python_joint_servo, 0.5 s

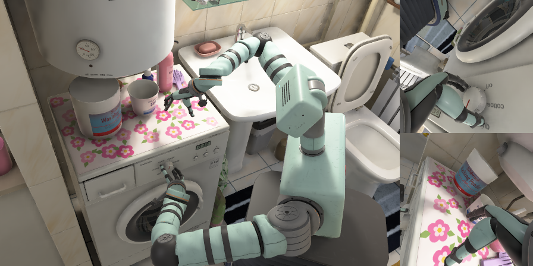R joints 103 76 -71 123 -140 93 -133, 541 -178 938, 0 0 -100, 100 0 0, 81, tips 13 -10 103, 18 89 104, 3 90 105. L joints 86 46 -98 104 -29 -11 -21, 532 -49 753, 71 -71 0, 48 48 73, 65, tips 13 0 105, 18 -77 105, 3 -78 105. Torso joints 132. Camera 272 726 1825, 14 -68 -72, -96 -28 8
right.servo_j([1.798, 1.322, -1.246, 2.143, -2.435, 1.617, -2.320])
right.gripper.move(0.081)
right.move_thumb(0.013, -0.010, 0.103)
right.move_index(0.018, 0.089, 0.104)
right.move_middle(0.003, 0.090, 0.105)
left.servo_j([1.498, 0.807, -1.706, 1.820, -0.508, -0.196, -0.359])
left.gripper.move(0.065)
left.move_thumb(0.013, 0.000, 0.105)
left.move_index(0.018, -0.077, 0.105)
left.move_middle(0.003, -0.078, 0.105)
torso.move(0.132)

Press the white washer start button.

right.servo_j([1.798, 1.322, -1.246, 2.142, -2.434, 1.615, -2.320])
left.servo_j([1.460, 0.850, -1.727, 1.977, -0.481, -0.251, -0.355])
left.move_thumb(0.013, -0.001, 0.104)
left.move_index(0.018, -0.078, 0.105)
